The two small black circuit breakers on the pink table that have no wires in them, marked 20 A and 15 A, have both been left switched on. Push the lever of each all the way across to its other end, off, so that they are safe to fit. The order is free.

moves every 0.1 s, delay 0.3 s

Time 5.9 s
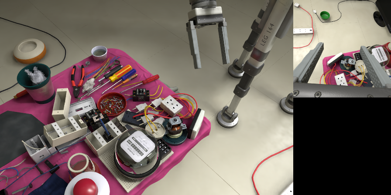C551 R541620375516567428409482463080e535507470

hold
R497499501503501500500
R491498502507503500500
R485497504511506498500
R480496505514509496500
R476493505514510493500
R475492505512511490500
R473490505509512488500
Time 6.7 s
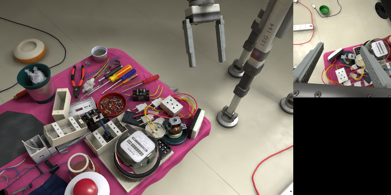C551 R537619376514575435407487466080e533501466

R474489504506513487500
R475488503502513487500
R476489502499514487500
R476489502497515487500
R477490501495515488500
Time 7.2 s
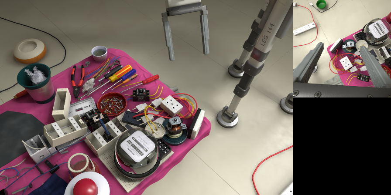C551 R524614379517581444402510485080e530484443

R477490501493515490500
R476490501492516491500
R476490500491516492500
R476490500491517494500
R475490500492517496500
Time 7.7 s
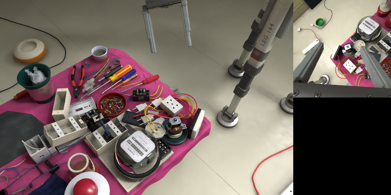C551 R512608379517573434405530509080e530484441

R475491499492518497500
R474492498493519498500
R474492500494519499500
R473491500495519500500
R473493500497519501500
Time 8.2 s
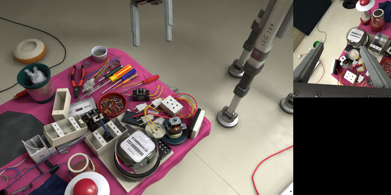C551 R500604379501561421414541531080e530488452

R472493500500520502500
R472494500502520502500
R475495501503518501500e506510521
R480497500505515500500
R483498500506513500500
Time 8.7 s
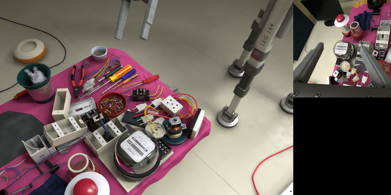C551 R486600379473557422429542556080e532492465

R481499500508513500500
R478499502510515500500
R479499501511514499500
R483499501510512499500
R489499501507508499500
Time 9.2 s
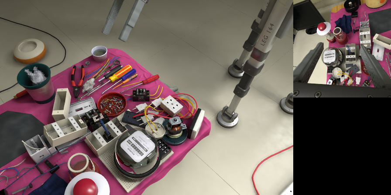C551 R476599379456564438445536576080e531488461

hold
hold
hold
hold
R500501500
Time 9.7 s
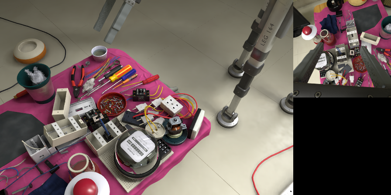C551 R470598380449572453458527586080e531477440

R500505500e500505498
R500511500e500511499
R500517500e500517499
R500521500e500521500
R500525500e500525500
R500528500e500528500
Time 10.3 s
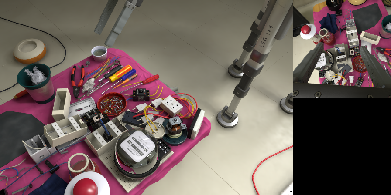C551 R470601380449572453457527586080e531480439

R500526500e500527500
R500526500e500525500
R500524500e500524500
R500524500e500523500
R500521500e500521500
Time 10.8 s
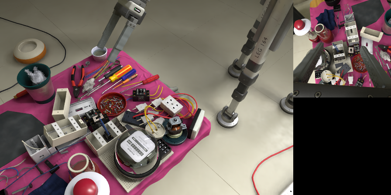C551 R470614380449572453458527586080e530492439

R500520500e500520500
R500520500e500520500
R500520500e500520500
R500519500e500520500
R500521500e500521500
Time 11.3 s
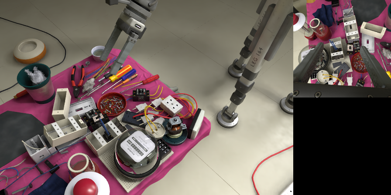C551 R470626380449572453458527586080e530503439

R500521500e500521500
R500520500e500520500
R500520500e500520500
R500519500e500519500
R500518500e500518500
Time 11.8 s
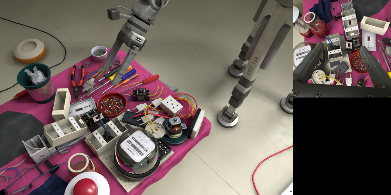C551 R470636380449572453458527586080e530514439

R500518500e500518500
R500518500e500518500
R500519500e500519499
R500518500e500518500
R500517500e500517500
